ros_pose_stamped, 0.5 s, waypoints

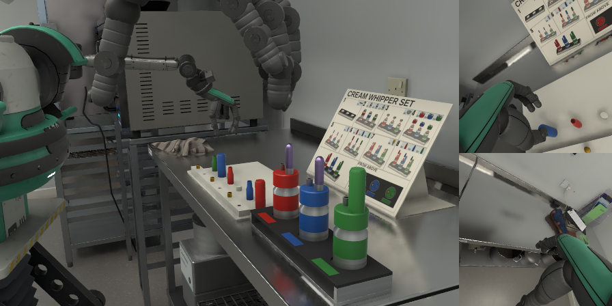R 339 -403 398, -1 0 -100, 98 -19 -1, 96, tips 15 -12 123, 21 106 124, 4 106 125, -13 107 122, -28 104 102. L 401 609 167, 0 0 -100, -89 -46 0, 35, tips 15 -22 124, 24 -72 125, 6 -72 125, -10 -40 66, -21 -39 60. Base. Camera 351 -692 426, 5 97 -25, 100 -6 -3
right_pose: {position: {x: 0.3391, y: -0.4034, z: 0.3977}, orientation: {x: -0.771, y: -0.636, z: 0.003, w: 0.001}}
right_gripper: {position: 0.0960}
right_thumb: {thumb_x: 0.0150, thumb_y: -0.0120, thumb_z: 0.1231}
right_index: {index_x: 0.0211, index_y: 0.1056, index_z: 0.1242}
right_middle: {middle_x: 0.0040, middle_y: 0.1063, middle_z: 0.1253}
right_ring: {ring_x: -0.0125, ring_y: 0.1067, ring_z: 0.1216}
right_little: {little_x: -0.0281, little_y: 0.1044, little_z: 0.1022}
left_pose: {position: {x: 0.4011, y: 0.6089, z: 0.1674}, orientation: {x: 0.853, y: -0.522, z: 0.002, w: 0.001}}
left_gripper: {position: 0.0346}
left_thumb: {thumb_x: 0.0150, thumb_y: -0.0223, thumb_z: 0.1240}
left_index: {index_x: 0.0240, index_y: -0.0717, index_z: 0.1253}
left_middle: {middle_x: 0.0063, middle_y: -0.0720, middle_z: 0.1254}
left_ring: {ring_x: -0.0097, ring_y: -0.0398, ring_z: 0.0659}
left_little: {little_x: -0.0211, little_y: -0.0387, little_z: 0.0599}
base: {forward: 0.0000, left: 0.0000, turn_left: 0.000}

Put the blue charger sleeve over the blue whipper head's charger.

right_pose: {position: {x: 0.3392, y: -0.4034, z: 0.3975}, orientation: {x: -0.771, y: -0.636, z: 0.004, w: 0.001}}
left_pose: {position: {x: 0.3889, y: 0.6485, z: 0.1088}, orientation: {x: 0.882, y: -0.470, z: 0.001, w: -0.003}}
left_gripper: {position: 0.0345}
left_thumb: {thumb_x: 0.0151, thumb_y: -0.0221, thumb_z: 0.1241}
left_index: {index_x: 0.0232, index_y: -0.0723, index_z: 0.1253}
left_ring: {ring_x: -0.0098, ring_y: -0.0398, ring_z: 0.0658}
left_little: {little_x: -0.0209, little_y: -0.0386, little_z: 0.0599}
